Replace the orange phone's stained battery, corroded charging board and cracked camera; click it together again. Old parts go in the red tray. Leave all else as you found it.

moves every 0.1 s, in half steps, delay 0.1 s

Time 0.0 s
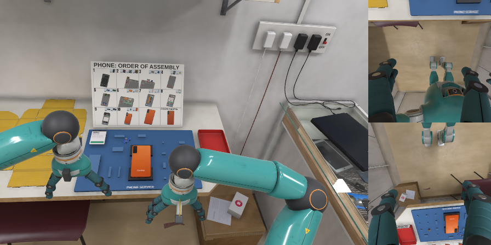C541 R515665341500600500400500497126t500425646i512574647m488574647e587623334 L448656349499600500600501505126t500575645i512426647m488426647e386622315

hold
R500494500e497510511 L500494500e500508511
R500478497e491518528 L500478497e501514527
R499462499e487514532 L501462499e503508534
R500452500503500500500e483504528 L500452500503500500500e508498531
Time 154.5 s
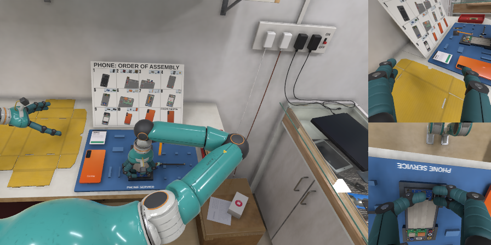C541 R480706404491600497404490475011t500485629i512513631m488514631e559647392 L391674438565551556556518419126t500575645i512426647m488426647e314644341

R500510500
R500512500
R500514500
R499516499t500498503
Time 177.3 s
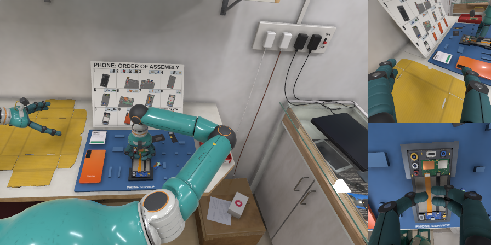C541 R480704423502600500599498511003t500489629i512510631m488510631e549646400 L391674438565551556556518419126t500575645i512426647m488426647e314645341

R501488482t500503500i500495500m500495500
R501494490t500504500i500497500
Rt500500499i500499499m500499499
Rt500502499i500498499m500498499
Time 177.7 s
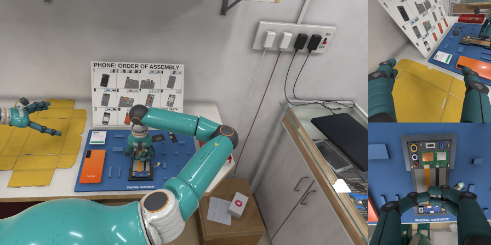C541 R480702420502600500599498511000t500493629i512504630m488505630e551644399 L391674438565551556556518419126t500575645i512426647m488426647e314645341

R500500500t500502498i500497498m500497498
Ri500497499m500497499
Rt500502499
Rt500501500i500499500m500499500
hold
R500502500
R500512500
R500520500
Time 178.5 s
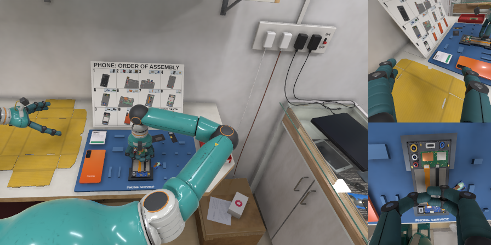C541 R480703420502600500599498511000t500493629i512503630m488503630e550645399 L391674438565551556556518419126t500575645i512426647m488426647e314645341

R500520500
R500516500
R500512500
R500510500
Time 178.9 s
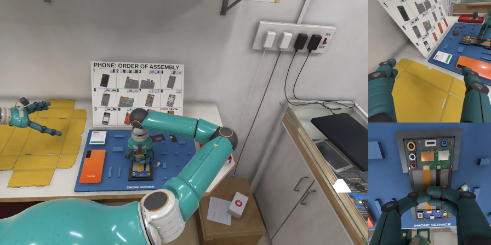C541 R480706420502600500599498511000t500493629i512503630m488503630e551646399 L391674438565551556556518419126t500575645i512426647m488426647e314645341

R500510500e500496500
R500510500
R500510500t500503499i500498499m500498499
R500512500t500507496i500494497m500494497
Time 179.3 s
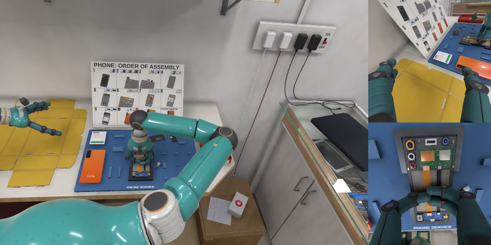C541 R480708420501600500599499511000t500494628i512503630m488503630e551646399 L391674438565551556556518419126t500575645i512426647m488426647e314645341

R500512500t500511493i500491495m500491495
hold
R501502499
R500492500t500507496i500494497m500494497
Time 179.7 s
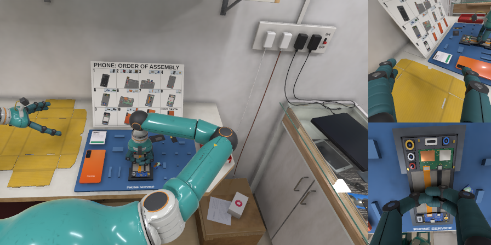C541 R480708420502600500599498511000t500496627i512501628m488501628e550646399 L391674438565551556556518419126t500575645i512426647m488426647e314645341

R500482500t500506496i500495497m500495497
R501476501t500505497i500496498m500496498
R500472500
R500472500
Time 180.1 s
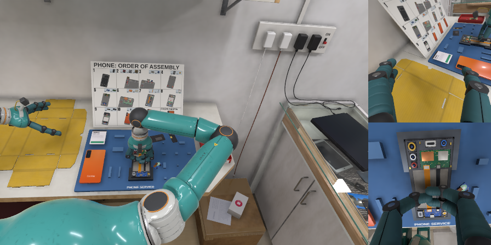C541 R480703420502600500599498511000t500496627i512501629m488501629e550644399 L391674438565551556556518419126t500575645i512426647m488426647e314645341

R500484500t500505497i500496498m500496498
R500494500
Rt500504498i500497498m500497498
Rt500502499i500499499m500499499
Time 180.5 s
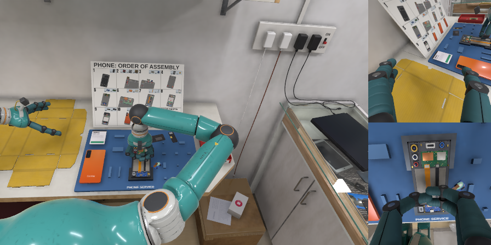C541 R480701420502600500599498511000t500496628i512502630m488502630e550643399 L391674438565551556556518419126t500575645i512426647m488426647e314645341

Rt500499500i500502500m500502500
Rt500498501i500502501m500502501
Rt500499500i500501500m500501500
hold
R501500501500496500500
R507492501500480500500t500496501i500505501m500505501
R513486501500462500500t500488502i500513501m500513501
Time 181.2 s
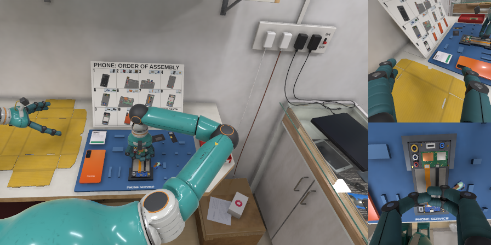C541 R480701420502600500599498512000t500494628i512504630m488504630e550643399 L391674438565551556556518419126t500575645i512426647m488426647e314645341

R518488501500442500500t500483502i500513500m500513500
R524496501501426499500t500486501i500515500m500515500
R528500503501420499500
R528502503499418499500i500506500
